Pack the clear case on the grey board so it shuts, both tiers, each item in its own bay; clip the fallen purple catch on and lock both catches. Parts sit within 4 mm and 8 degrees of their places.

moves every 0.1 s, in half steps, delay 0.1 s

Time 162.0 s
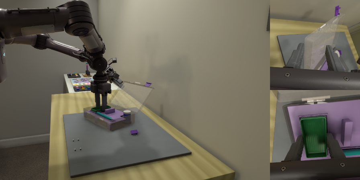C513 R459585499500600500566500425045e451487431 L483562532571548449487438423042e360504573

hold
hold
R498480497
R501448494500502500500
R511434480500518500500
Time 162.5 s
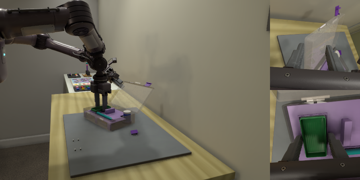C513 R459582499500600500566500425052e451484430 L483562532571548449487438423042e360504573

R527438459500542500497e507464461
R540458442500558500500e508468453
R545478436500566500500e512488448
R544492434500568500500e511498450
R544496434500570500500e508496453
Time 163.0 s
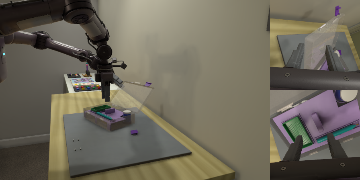C513 R468571486500600500523500403049e454478415 L483562532571548449487438423042e360504573

R544494434500570500500e506498454
R546494433500568500500
R546494433500568500500e503502456 L494490487508508494500
R546496433500570500500e501498463 L486476473522522482500
R546494433500568500500e500500466 L471466462535532473500
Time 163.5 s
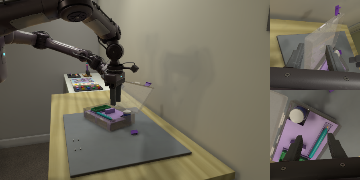C513 R481570469500600500458500409049e455477401 L483561531571548448481442421042e359502573

R546496433500568500500 L454466459546534465500
R541498437499566498500 L446474458553536460500
R536502443499558498500 L445484460553536460500
R529506458500544500500 L449492465552536459500
R518512473500530500500 L452498467552536459500e477482506
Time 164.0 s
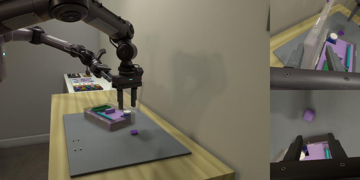C513 R493570452500600500413500450049e455480391 L470554520570548447441495419042e350496576

R507510483500528500500 L456502465553536460500
R497502485500540500500e499498498 L459508460553538460500
R490496485500556500500e497490495 L458516458553538460500
R485492486500566500500e497496490 L456526455552536459500
R486492483500570500500e497496490 L455536454552536459500
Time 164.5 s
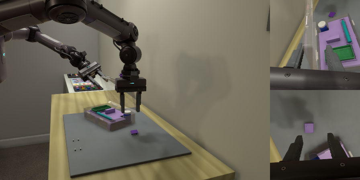C513 R494571447500600500401500490049e454480387 L458557509569548446429555457042e346494577

R486494480500570500500e496494488 L457546457553536460500
R486494483500570500500e497502485 L462550463549534463500e509528499
R486492483500572500500e498506487 L469552470543530464500
R486494483500572500500e496498488 L478544479532524472500
R487492482500572500500e496494488 L486530488522516482500e512520499
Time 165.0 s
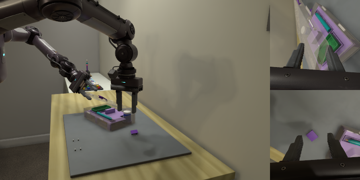C513 R490569443500600500417500555049e452479381 L448571499570548446449585509042e348499577

R487492482500572500500e496498488 L489520498513508491500e497520500
R486492483500572500500e495492489 L486512508e487516502
R486494483500568500500e496494491 L486512512e488512504
R487496485500560500500e497504490 L490516510
R490504490500546500500e500508493 L495516506
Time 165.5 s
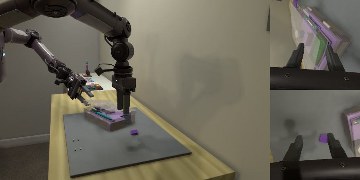C513 R487568438500600500469500595049e450478376 L445576500570548446455587519042e346503577

R495514493500528500500 L497512502
R497514495500514500500 L498508501
R496506498 L497506500
L497504500
L497504500
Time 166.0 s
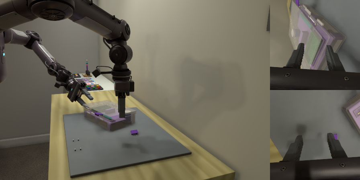C513 R486570437500600500488500599049e451479375 L445579501570548446455587519042e346504577

L497504500
L497504500
L497504500
L497504500
hold
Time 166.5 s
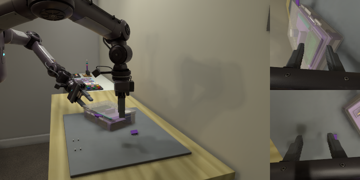C513 R486570437500600500488500599049e451479375 L445581501569548446455587519042e346505577

L500500500
hold
hold
L497498500
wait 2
R497500502 L497498502
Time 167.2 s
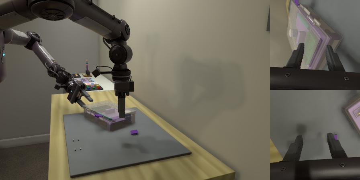C513 R486570437500600500488500599049e451479375 L445581501569548446455587519042e346505576

hold
L497500500
hold
hold
R521500527 L479478515
R545504554 L467456526503500500478
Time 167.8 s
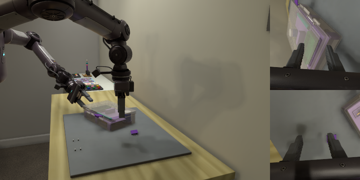C513 R487570438500600500488500599049e452480379 L444581501569548446454587519042e343504577

R552520563 L502450516510502503500
R548540557 L549454497517504507500
R531552534 L584474484526504513500e604462485
R514550510 L598496480530504515500e631460466
R503534498 L600504476530506515500
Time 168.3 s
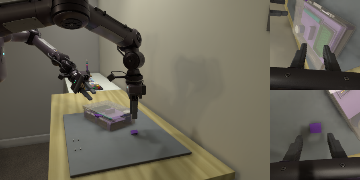C513 R499580452500600499488501599049e456485396 L454571503564560453449580533020e358494574

R498516497 L597508478530506515500
R496504501 L598506482529506514500
L597508485530506515500
L596510483530506515500e612478389
Re500494510 L595512482529508516500
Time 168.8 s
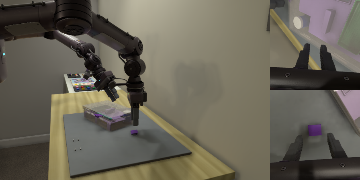C513 R499584452500600500487500599049e456487396 L483574498551580470442558557020e390487552

R498498497 L584518484525508514500
L570530488523506511500
L544540489516504508500
L510548486507502503500
L486546490
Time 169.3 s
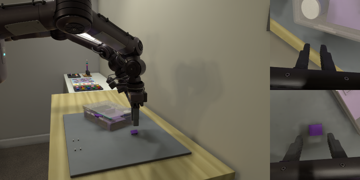C513 R499584451500600500488500599049e456486396 L502582493539590484439539569020e405493525

L480528492
L484512492
hold
hold
hold
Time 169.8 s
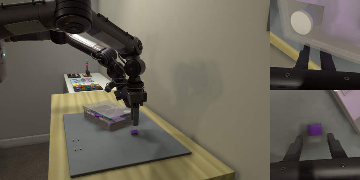C513 R499584451500600500487500599049e456486396 L499588491540590484440539570020e405495526

hold
hold
hold
R495496503 L495498503e503498493
hold
hold
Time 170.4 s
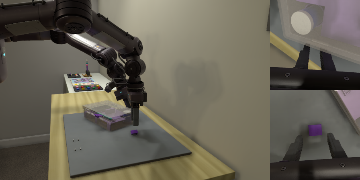C513 R499584452500600500488500599049e456486396 L499588491540590484440539570020e405494526

R497498500
hold
R497502500
R497520500
R497538500
R497542500
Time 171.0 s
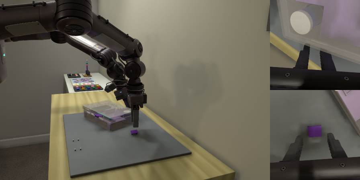C513 R499588451500600500487500599049e457488397 L499588491540590484440539570020e405494526

R498536501
R498524501e502528513
R497514500e502526506
R496506498
hold
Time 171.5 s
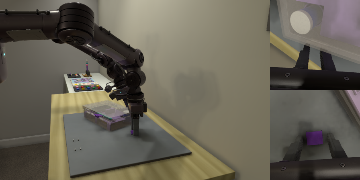C513 R499595451500600500488500599049e457494398 L499588491540590484440539570020e405494526

hold
R498498501500500500465
hold
hold
hold
hold
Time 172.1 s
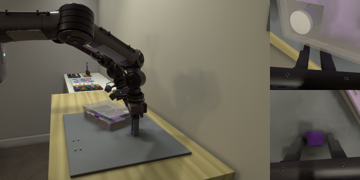C513 R499595452500600500487500599033e457494398 L499588491540590484440539570020e405494526

hold
hold
hold
R496462501500498500500 L494470502
R491426501500492500500 L490442507
R479416508502472499500 L480422517503500500500
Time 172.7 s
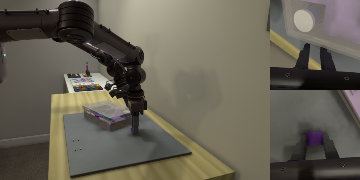C513 R499587452500600500485500599030e457490396 L499582492540590484440539570020e404490528

R468426513502450499500 L467418526
R461452518499436498500e495464503 L452430543504500502500
R458480520499430498500e496472508 L440454560507498503500
R458494520500428497500 L432476567507498503500
R457496518500428497500 L426492569507498503500
